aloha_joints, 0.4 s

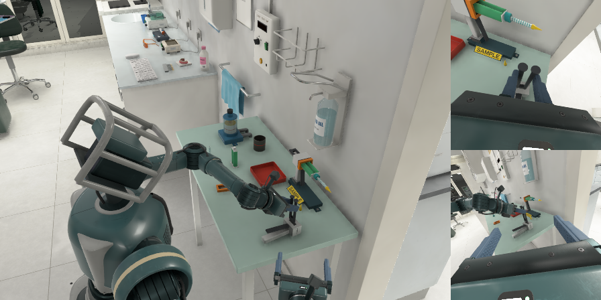R joints 7 28 33 121 -81 78 -38, 429 -285 207, 62 78 -7, 78 -62 -2, 110. L joints 82 11 -86 94 -153 85 84, 586 -27 130, 83 0 -56, 0 -100 1, 30. Torso joints 349. Base. Camera -26 -764 1000, 37 74 -56, 89 -46 -3
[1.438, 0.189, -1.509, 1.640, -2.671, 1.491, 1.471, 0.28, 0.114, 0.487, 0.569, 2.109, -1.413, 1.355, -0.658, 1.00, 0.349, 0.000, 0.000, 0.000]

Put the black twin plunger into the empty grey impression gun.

[1.429, 0.190, -1.512, 1.628, -2.669, 1.473, 1.464, 0.01, 0.114, 0.487, 0.569, 2.108, -1.412, 1.355, -0.659, 1.00, 0.350, 0.000, 0.000, 0.000]
